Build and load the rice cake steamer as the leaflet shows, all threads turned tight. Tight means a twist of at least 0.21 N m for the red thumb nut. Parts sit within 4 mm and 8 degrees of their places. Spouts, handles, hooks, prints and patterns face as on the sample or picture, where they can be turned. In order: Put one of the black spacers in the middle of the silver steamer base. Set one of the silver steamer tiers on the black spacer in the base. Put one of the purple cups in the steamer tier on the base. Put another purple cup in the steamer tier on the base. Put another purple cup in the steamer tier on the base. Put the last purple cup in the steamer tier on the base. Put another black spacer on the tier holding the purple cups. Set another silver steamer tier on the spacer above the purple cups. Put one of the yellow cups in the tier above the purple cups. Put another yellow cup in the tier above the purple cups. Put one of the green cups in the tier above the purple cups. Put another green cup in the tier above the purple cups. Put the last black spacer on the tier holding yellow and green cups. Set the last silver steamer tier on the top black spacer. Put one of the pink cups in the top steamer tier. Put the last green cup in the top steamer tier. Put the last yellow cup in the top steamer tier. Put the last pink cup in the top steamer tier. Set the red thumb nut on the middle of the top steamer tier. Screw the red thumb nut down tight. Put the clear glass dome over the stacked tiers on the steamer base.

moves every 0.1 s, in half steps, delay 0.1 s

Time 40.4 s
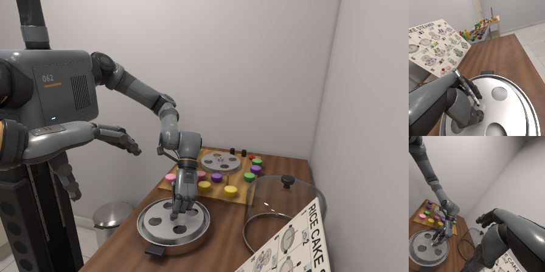C521 R455557350535587536560450562096t517487622i529606623m506607625r482607621e355577335 L479626406473596498475495597011t513472623i525434625m506455564r486457556e457569516

L507474504t502508500i501492499m500501504r500501503
L515450510t502513501i501488500m500500506r500501505
L520432528501498498500t503517500i502485500m500500506r500501505
L522424551501496496500t502512500i501489500m500500506r500501505
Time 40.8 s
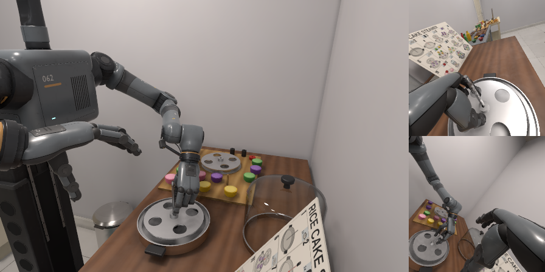C521 R455557350535586536560450562096t517487622i529606623m506607625r482607621e355577335 L482619408473596498474495597025t515482624i526424625m506456569r487458560e458567517

L519442578500492494500m500501505r500501505
L512470598501490493500r500501504
L506494609502490494500
L501506610501490493500
